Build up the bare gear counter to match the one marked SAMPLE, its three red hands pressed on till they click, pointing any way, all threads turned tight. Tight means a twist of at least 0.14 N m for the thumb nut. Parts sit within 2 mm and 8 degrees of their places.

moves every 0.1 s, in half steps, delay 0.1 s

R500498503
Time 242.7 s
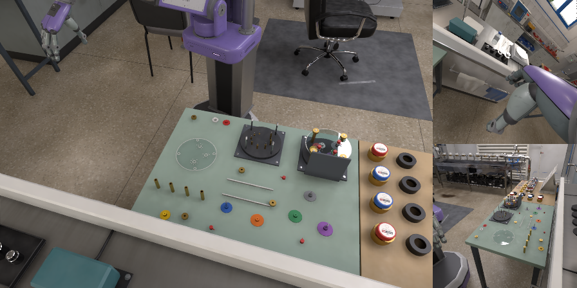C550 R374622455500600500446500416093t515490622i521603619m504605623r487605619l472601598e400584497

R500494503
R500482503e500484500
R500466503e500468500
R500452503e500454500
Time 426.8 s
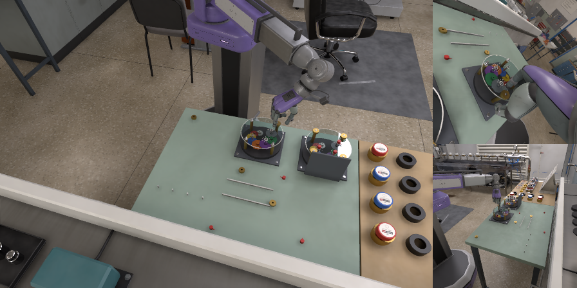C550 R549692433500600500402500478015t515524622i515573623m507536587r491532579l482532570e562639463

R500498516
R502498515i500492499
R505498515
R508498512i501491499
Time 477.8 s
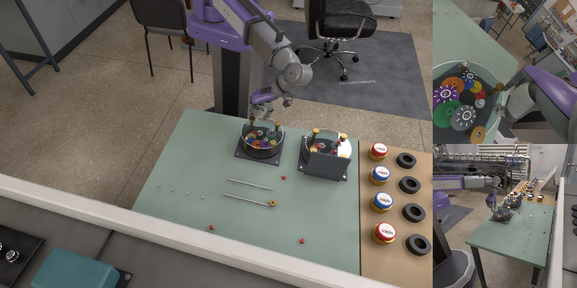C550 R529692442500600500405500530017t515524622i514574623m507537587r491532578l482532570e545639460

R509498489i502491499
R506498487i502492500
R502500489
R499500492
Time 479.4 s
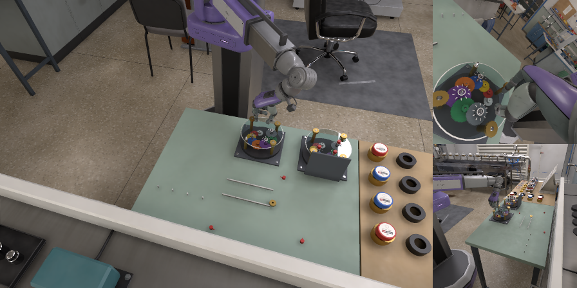C550 R531692437500600500405500530013t515524622i516566623m507537587r491532578l482532570e547638455

R481498497i499514500
R482498500i499516500
R480498504i498518501
R482498508i497519501
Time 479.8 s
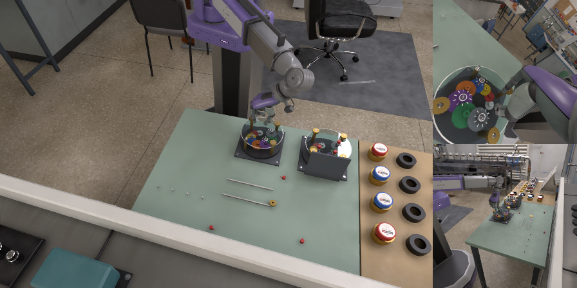C550 R529692435500600500404501530013t515524622i517566622m507537587r491532578l482532570e545638454

R485498514i497517500
R490498515i497509499
R492500512i500495500
R494500510i501489501
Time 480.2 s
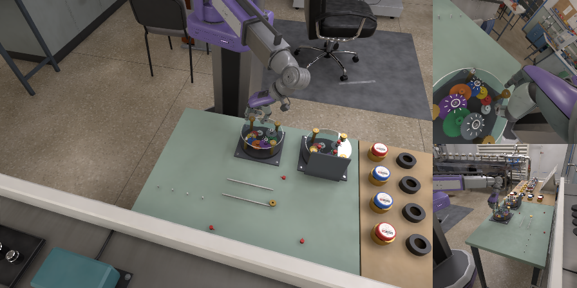C550 R526691437500600500405500530022t515524622i514584622m507537587r491532578l482532570e543638455

R497498513i501489501
R498498514
R502498513i500495500
R505498512i500494500
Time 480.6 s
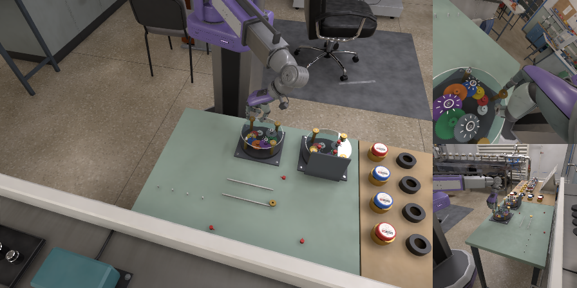C550 R526692440500600500405500530017t515523622i515575623m507536587r491532578l482532570e543638458

R508498512
R511498509i500493499
R510500506i501493499
R512500505
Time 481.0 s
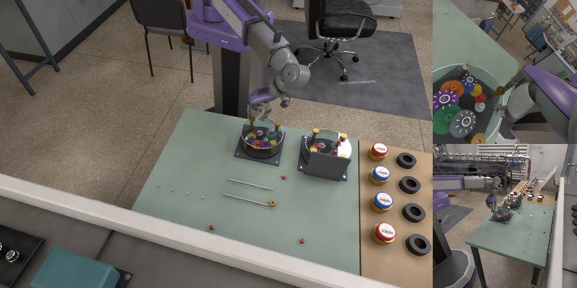C550 R527692442500600500405500530017t515524622i514574623m507537587r491532578l482532570e544638460

R511498502i501492499
R513498498i501492499
R512498495i501492499
R511498491i502491499
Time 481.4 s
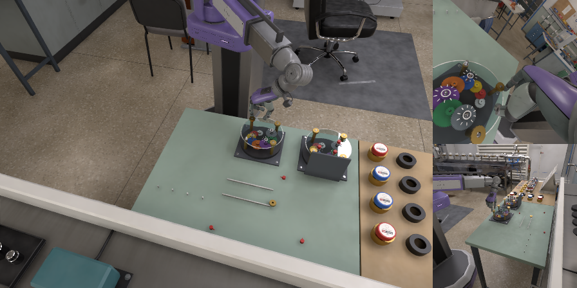C550 R530692442500600500405500530016t515524622i514573623m507537587r491532578l482532570e546639460

R508498488
R505498486
R500498484i501497500
R498498485i501499501
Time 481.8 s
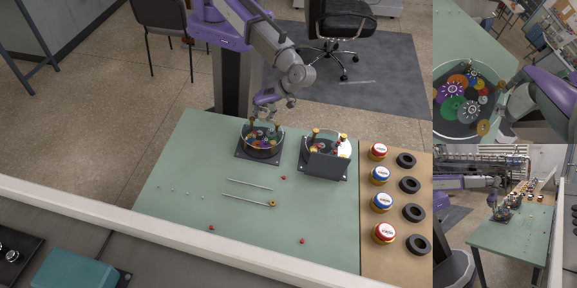C550 R532692440500600500405500530012t515524622i515565622m507537587r491532578l482532570e548639458

R496498486i500502501
R495498490i500504501
R494500492i500505501
R491500492i499506500
